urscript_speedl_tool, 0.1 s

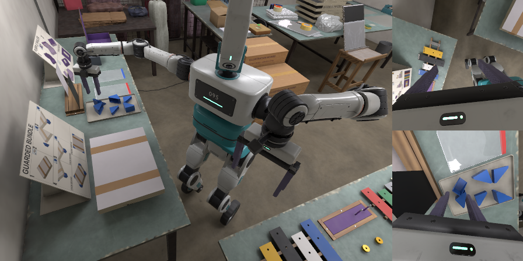R -551 789 1081, 0 100 0, 100 0 -8, 52. L 210 534 360, 0 100 0, -76 0 64, 128. Base. Camera 904, 5 70 71, 100 -7 0

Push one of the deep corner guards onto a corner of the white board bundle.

speedl(in_tool([0.005, -0.011, 0.036, -0.04, -0.01, 0.70]), a=5) # right
rq_move(151) # right
speedl(in_tool([0.000, 0.000, 0.000, 0.00, 0.00, 0.00]), a=5) # left
rq_move(0) # left
set_base([0.000, 0.000, 0.00])
